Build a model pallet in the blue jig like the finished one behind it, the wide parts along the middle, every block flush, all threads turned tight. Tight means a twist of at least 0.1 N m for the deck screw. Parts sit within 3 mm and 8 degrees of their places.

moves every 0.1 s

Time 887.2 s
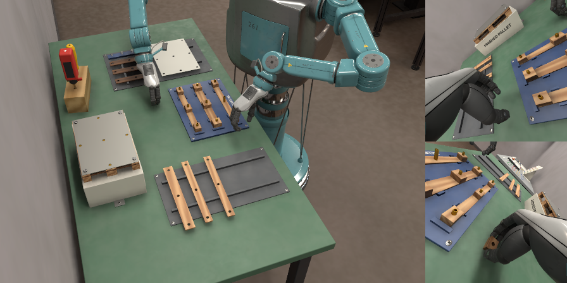C544 R444750565500600500526500403026t515525625i521565625m504566626e431682656 L522737518500600500577500564039t516480624i521427625m504426625e611682511

R501492500t501515496i499494498m500497498
R509484500i499492497
R520478499500499500500t501514496i500490497m500495498
R536477498t501513497
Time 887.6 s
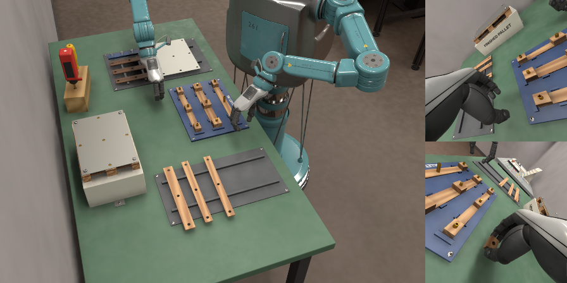C544 R450743564500600500527500404024t515527624i521566625m504566625e431679656 L522737518500600500577500564039t516480624i521427625m504426625e611682511

R549480497500498500500i500491498e499490490
R558484497500498500500
R561487497500498500500
R562489497500498500500
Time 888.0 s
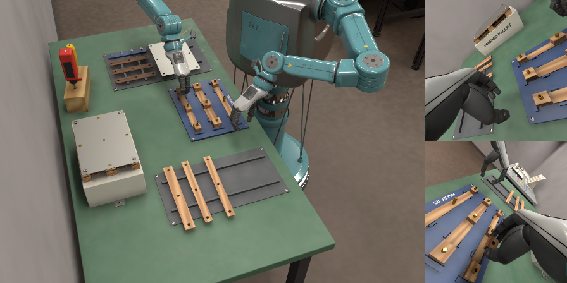C544 R475736563499600500530500404024t515526624i521565625m504566625e431677649 L522737518500600500577500564039t516480624i521427625m504426625e611682511

R562491497500498499500
R561494497500498499500
R557498497500498499500e512506459
R549503498e514506461
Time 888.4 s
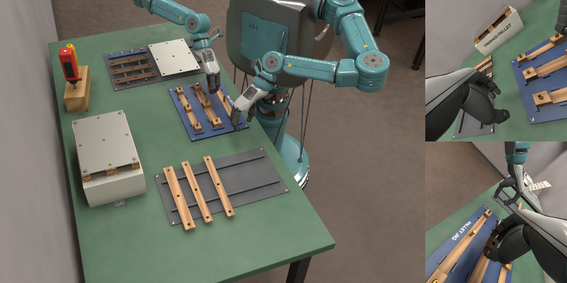C544 R500734562500600500532500405024t515526624i521565625m504566625e434679633 L522737518500600500577500564039t516480624i521427625m504426625e611682511

R539508498500499500500
R524513499500499500500
R511514500
R504510501
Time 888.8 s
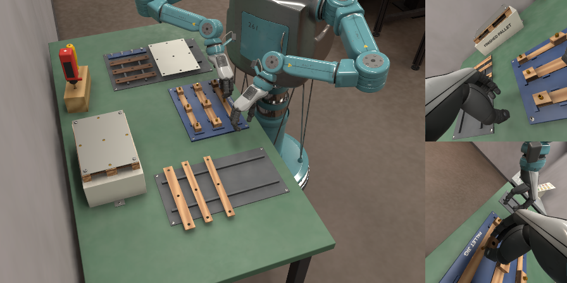C544 R509739561500600500533500406024t515526624i521565625m504566625e438684624 L522737518500600500577500564039t516480624i521427625m504426625e611682511

R501504500
hold
hold
R499500499500498500500
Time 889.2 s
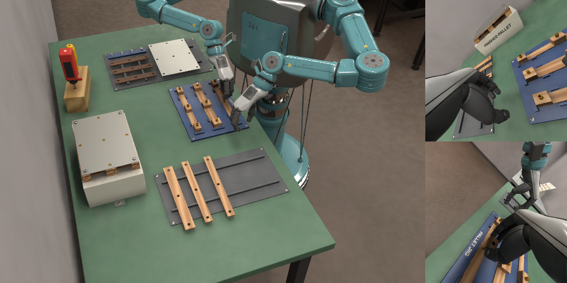C544 R509740561500600500533500406024t515526624i521565625m504566625e439684624 L522737518500600500577500564039t516480624i521427625m504426625e611682511

R499500498500497500500
R499501499
R499502500
R500503500
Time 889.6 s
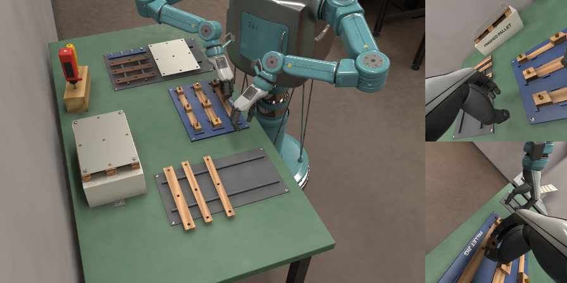C544 R508740561500600500536500407024t515526624i521565625m504566625e439684624 L522737518500600500577500564039t516480624i521427625m504426625e611682511

R500504500
R500503500
hold
Rt500514497
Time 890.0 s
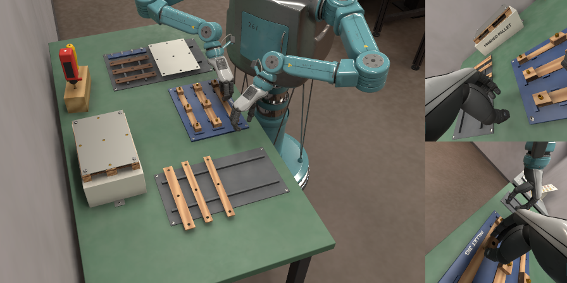C544 R508741561500600500536500407024t515526624i521565625m504566625e439685624 L522737518500600500577500564039t516480624i521427625m504426625e611682511

hold
R500501500
R500506500
R500511500
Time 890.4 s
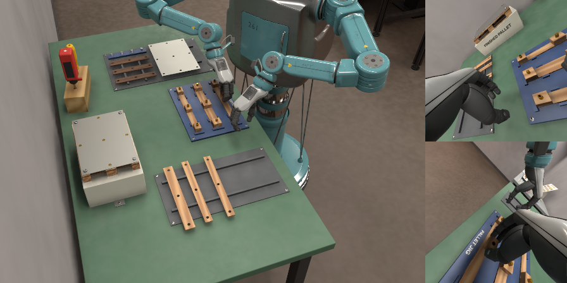C544 R508743561500600500536500407024t515526625i521565625m504566625e439686624 L522737518500600500577500564039t516480624i521427625m504426625e611682511

R500512500
R500511500
hold
R500502500
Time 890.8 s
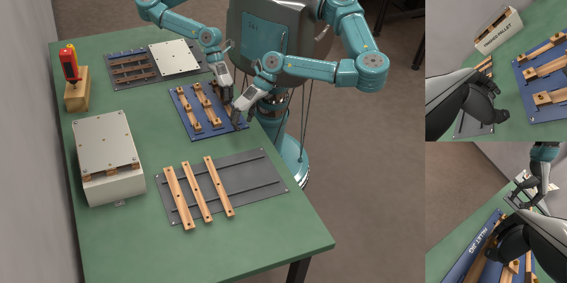C544 R508746561500600500536500407024t515526625i521565625m504566625e439688624 L522737518500600500577500564039t516480624i521427625m504426625e611682511

hold
hold
R500502500t500507499i500495499m500497500
Rt500499500i500499500m500499500
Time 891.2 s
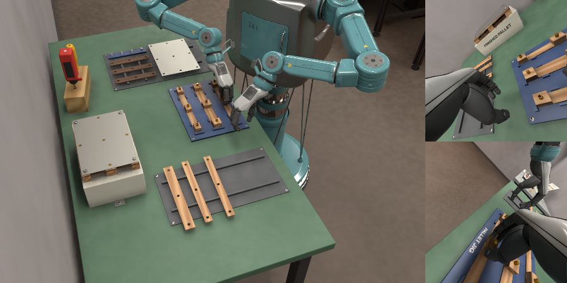C544 R508747561500600500536500407025t515526625i521566625m504566626e439689624 L522737518500600500577500564039t516480624i521427625m504426625e611682511

R500502500i500501500m500501500
Rt500499500i500502500m500502500
R500499500t500499500i500503500m500503500
R499496500t500498500i500503500m500503500
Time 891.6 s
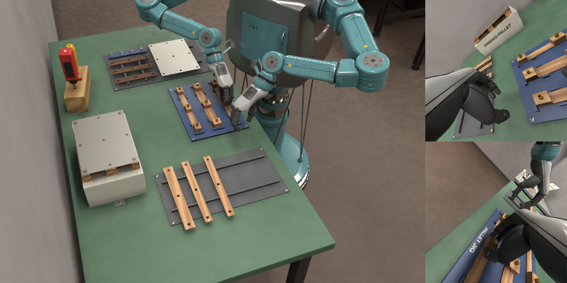C544 R508747561500600500536500407029t515524625i521568626m504569626e439689624 L522737518500600500577500564039t516480624i521427625m504426625e611682511

R495485502t500493500i500508500m500508500
R489475505500499500500t500493500i500508500m500508500
R472475513500498500500e484474529
R455482521500497500500
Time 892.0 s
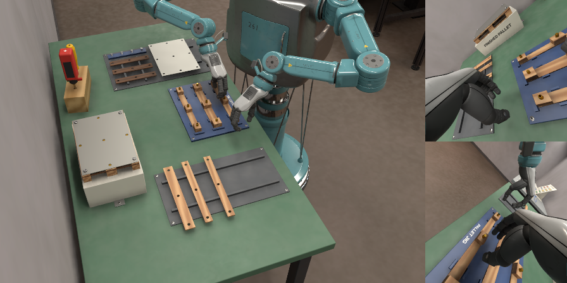C544 R500738565500600500537500407044t515517625i521576626m504577626e436682630 L523737518500600500577500564039t516480624i521427625m504426625e611682511

R444489526500496500500
R441494527501496500500
R441498527501496500500
R441500527500496500500
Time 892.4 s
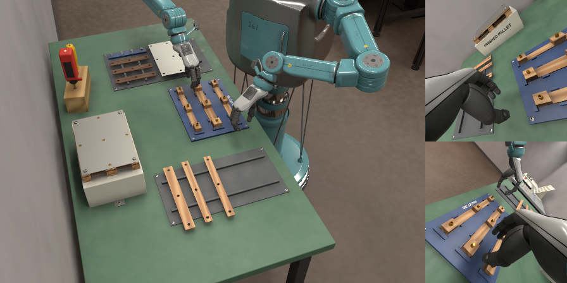C544 R475736576500600500543500409045t514517625i521577626m504577626e430676657 L522737518500600500577500564039t516480624i521427625m504426625e611682511

R444501525500496500500
R449502523500496500500
R458503519
R468504515
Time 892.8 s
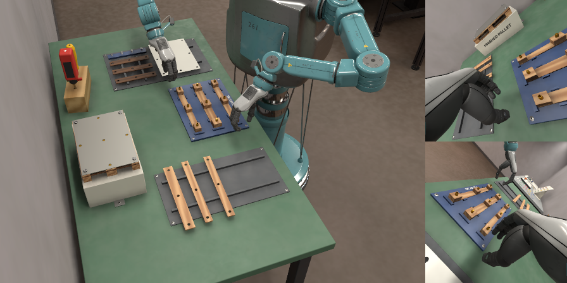C544 R455736585501600499546499411045t514517625i521577626m504577626e432675674 L522737518500600500577500564039t516480624i521427625m504426625e611682511

R482504508501499501500
hold
hold
hold
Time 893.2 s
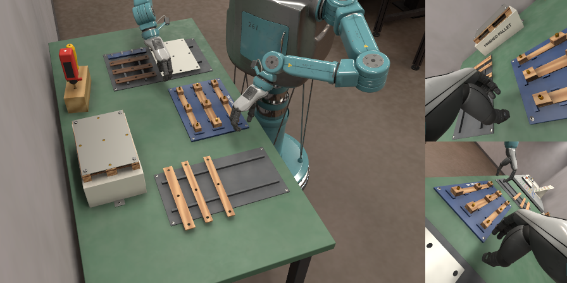C544 R452737587500600500547500412045t514517625i521577626m504577626e433675676 L522737518500600500577500564039t516480624i521427625m504426625e611682511

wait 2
Rt501499500i500502500m501499499
Rt501493501i499509501m501490495
Rt500483501i496519501m501477480
Rt500476499i495524499m501470462
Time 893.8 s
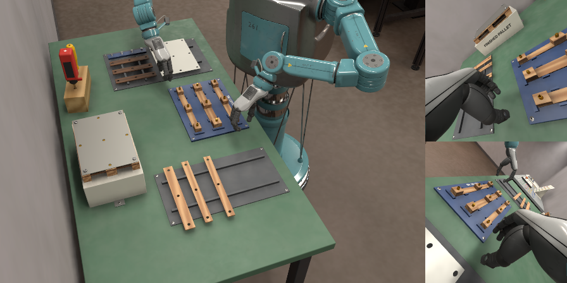C544 R452737587500600500547500412051t515510626i520587627m505565618e433675676 L522737518500600500577500564039t516480624i521427625m504426625e611682511

Rt500478497i495519497m502478459
Rm501491471
hold
Rm500500495
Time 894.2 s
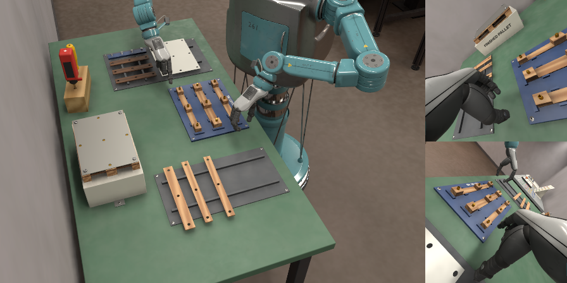C544 R452737587500600500547500412070t515488623i515604624m506544576e433675676 L522737518500600500577500564039t516480624i521427625m504426625e611682511

hold
hold
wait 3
B500499498
B501492487
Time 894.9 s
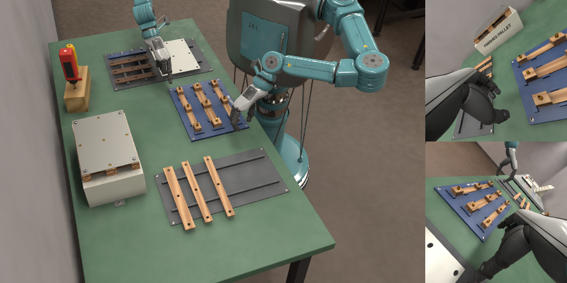C544 R452737587500600500546500411071t515488623i515604624m506544575e433675677 L522737518500600500577500564039t516480624i521427625m504426625e611682511

B502480470
B502470457
B502468454
B502474462
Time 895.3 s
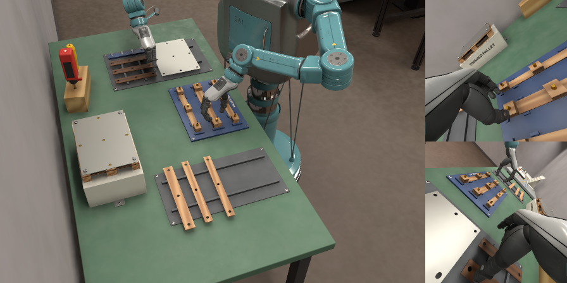C544 R436737609500600500535500406071t515488623i515604624m506544575e429675697 L497737532500600500584500554039t516480624i521427625m504426625e587682513

B501486479
hold
hold
hold
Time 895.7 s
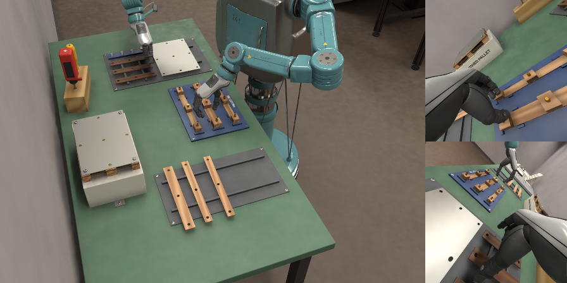C544 R434737612500600500533500406071t515488623i515604624m506544575e428675704 L493737534500600500585500552039t516480624i521427625m504426625e580682514

hold
R499500501
hold
hold
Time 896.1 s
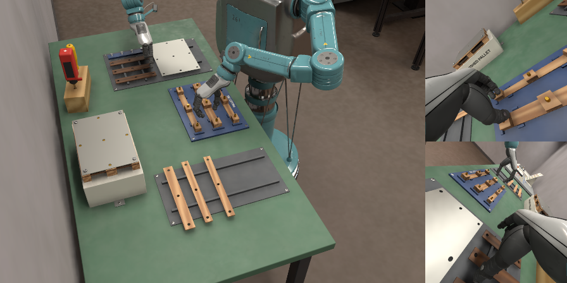C544 R434737612500600500533500406071t515488623i515604624m506544575e429675704 L493737534500600500586500552039t516480624i521427625m504426625e580682514

hold
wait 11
R497501502t500508501i500496501
R494502504t500513501i500491501
R492503505t500515500i500488501
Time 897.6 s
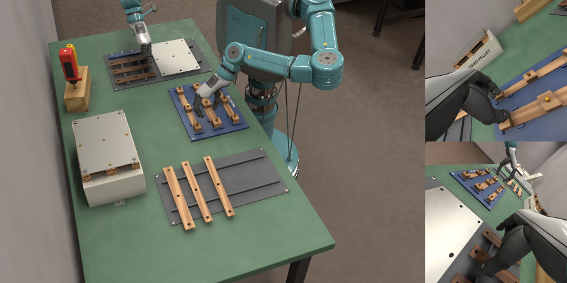C544 R433738613500600500533500406057t515497624i515595627m506544575e429675705 L493737534500600500586500552039t516480624i521427625m504426625e580682514

R492503505t500513494i500493499
R491503506t500512488
R490504507t501511484i500494490
R488505508t501510488i501489483
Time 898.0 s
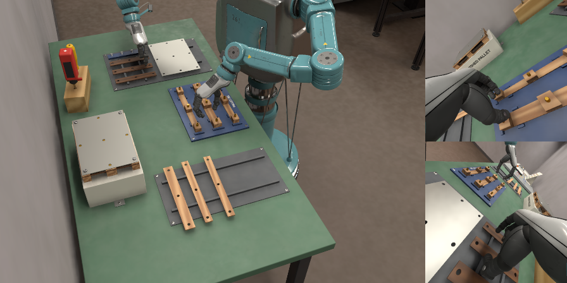C544 R429739616500600500533500406035t516514611i515585621m506544575e430675706 L493737534500600500586500552039t516480624i521427625m504426625e580682514

R487505508t500506493i501490483
R486505508i501493490
R487505509t500502499i500497497
R487505509t500503500i500500499
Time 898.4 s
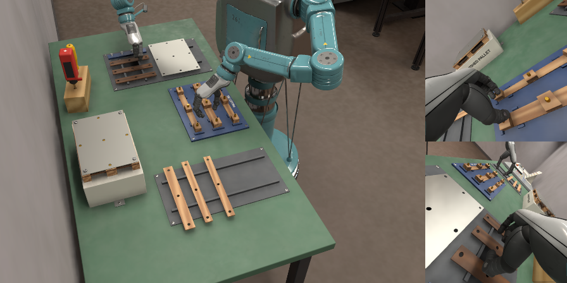C544 R423741620500600500533500406026t516519606i516576607m506544575e430676708 L493737534500600500586500552039t516480624i521427625m504426625e580682514

R487505509t500505499i500498499m500500498
R487505508t500500499i500499500m500500499
R488506507t500501500i500496500m500500498
R489506507t501503499i501494499m500500497
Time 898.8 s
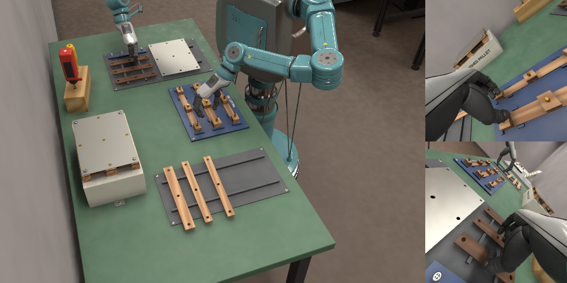C544 R418744623500600500533500406022t516521606i517573607m506544573e431676709 L493737534500600500586500552039t516480624i521427625m504426625e580682514

R490505507t500499501i500500501m500500501
R491504506
R492505505t500497501
R493506504
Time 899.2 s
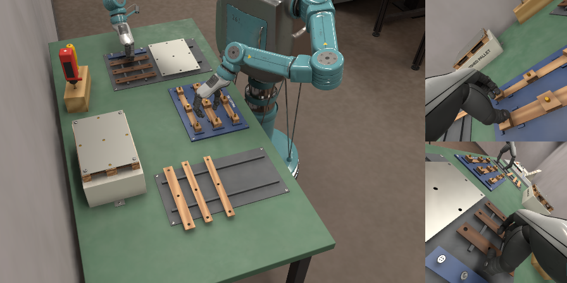C544 R414746626500600500533500406024t516520607i516574608m506544574e431677709 L493737534500600500586500552039t516480624i521427625m504426625e580682514

R494506504
R495506503
R497506502
R499506501
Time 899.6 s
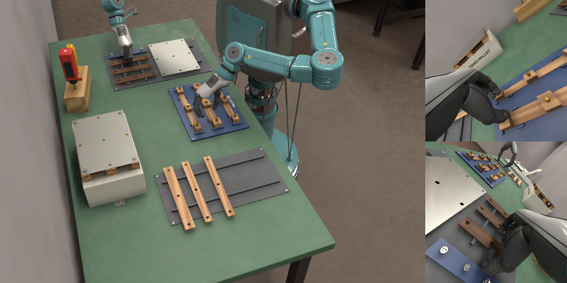C544 R412748627500600500533500406024t517520607i516574608m506544574e431678709 L493737534500600500586500552039t516480624i521427625m504426625e580682514

R500505500
R500503500
hold
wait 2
R500504499t501505500i501495500 L503495497
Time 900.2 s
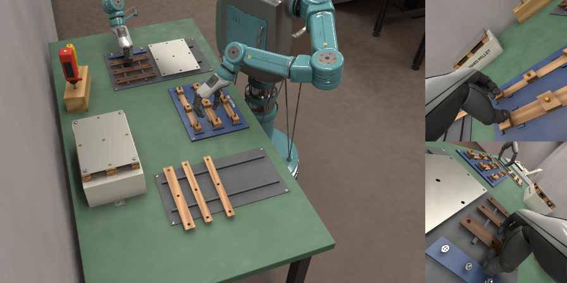C544 R412749627500600500533500406024t517520607i516574608m506544574e431678709 L493737534500600500586500552039t516480624i521427625m504426625e580682514

R500508498 L506491493
R501507498i500495500 L509488489
Rt500503500i500495500 L511488486
Ri501495500 L514488483
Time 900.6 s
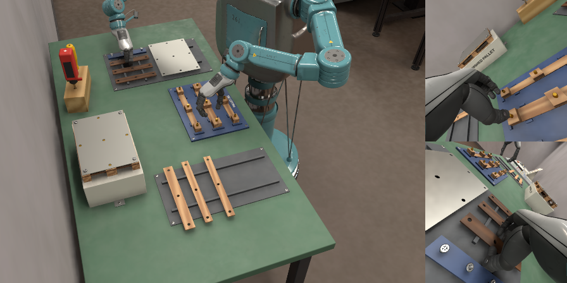C544 R412752626500600500533500406016t517525607i517568608m506544574e431679708 L497733530500600500586500552039t516480624i521427625m504426625e585679513

Rt500502500i501495500 L516488480
Rt500498500i500499500 L517488479
Rt500500499i500498499m500500499 L516488479
Rt500502498i500497498m500500497 L515489481
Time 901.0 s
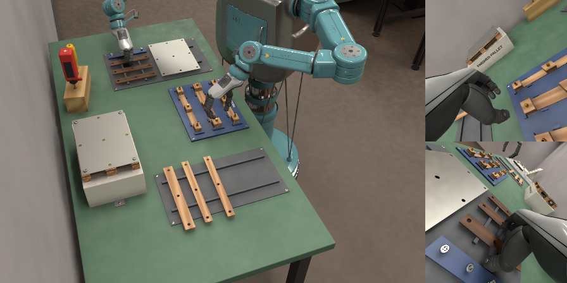C544 R412752626500600500533500406015t517524607i518565608m506544574e431679708 L504728521500600500586500552039t516480624i521427625m504426625e596676514

L514491482
R500497500t500504499i500496499m500500497 L513493484
R501492499t500504499i501495498m500500497 L511493486
R506485492m500500497 L509494489
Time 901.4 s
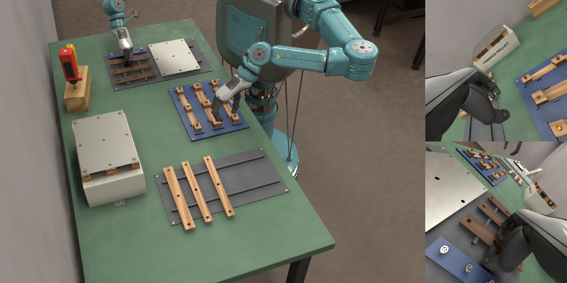C544 R413750626500600500533500406014t517526607i517566608m506544570e431678708 L509724514500600500586500552039t516480624i521427625m504426625e603675516

R514481484m500500497 L508495490
R525482472e494494489 L507496492
R534485463500499499500m500500497 L505497494e505495501
R539489458 L502499497
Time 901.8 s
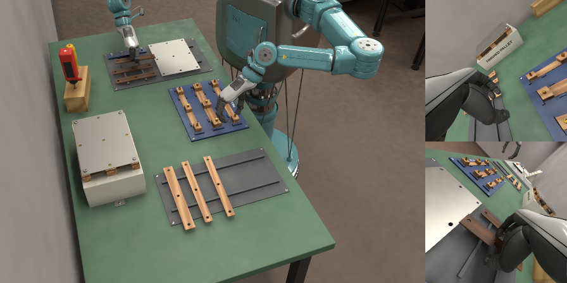C544 R422743615500600500533500406013t518526607i518566608m506544567e428677703 L512722511500600500586500552039t516480624i521427625m504426625e606674516

R541492456m500500497
R542494454500500499500e488497459 L500500500
R543495454
R543496454m500501498
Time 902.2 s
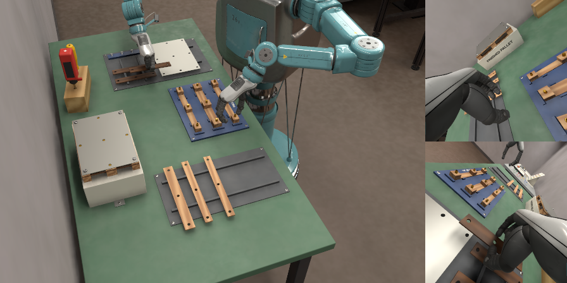C544 R440740596501600501534500406013t518526607i518566608m506544564e423676687 L512722511500600500586500552039t516480624i521427625m504426625e606673516

R543497455500500499500
R542496455
R542496455500500499500e503500446
R542496454e508499444
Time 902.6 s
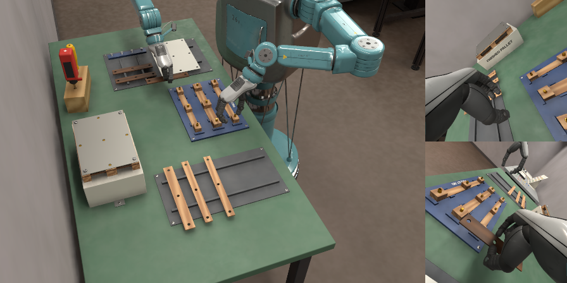C544 R458739577502600502534501406014t518526607i518566608m506545562e423677664 L512722511500600500586500552039t516480624i521427625m504426625e606673516

R542497454499500499500e513500443
R542497454499500499500
R541497455500500499500
R541497455
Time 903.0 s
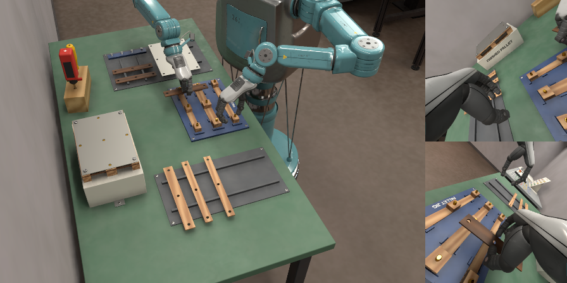C544 R476737557503600502534501406014t518526607i518566608m506545562e430677641 L512722511500600500586500552039t516480624i521427625m504426625e606673516

R542499455e530502451
R541501456499500499500e534502454
R538504459
R532507466
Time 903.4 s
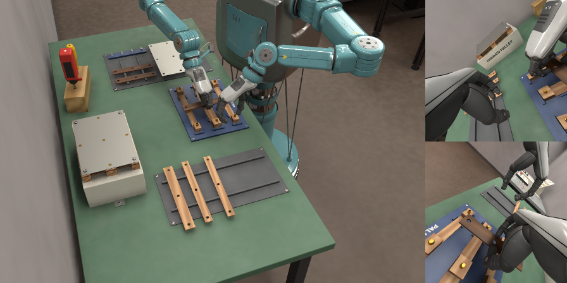C544 R493738538505600502535500406014t518526607i518566608m506545562e444679621 L512722511500600500586500552039t516480624i521427625m504426625e606672516

R525511473 L500500500
R514514483
R507515492e510518495
R502510497e504515500
